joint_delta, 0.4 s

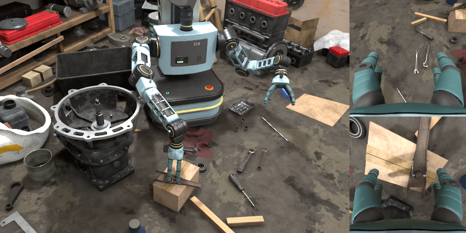R joints 90 16 -119 44 110 -69 45, 619 -202 163, 2 -2 -100, 93 -36 2, 112, tips 19 -66 131, 19 66 131, -19 66 131, -19 -66 131. L joints -21 31 45 128 74 -79 50, 420 393 299, 72 -33 -61, -51 -85 -14, 112, tips 19 66 131, 19 -66 131, -19 -66 131, -19 66 131. Torso joints 7. Camera 1583 -473 1186, -78 21 -59, 25 97 2

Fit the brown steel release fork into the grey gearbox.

R428438517364506491445497t500504501i500493502m500493502r500507502 L500499500500500501498500
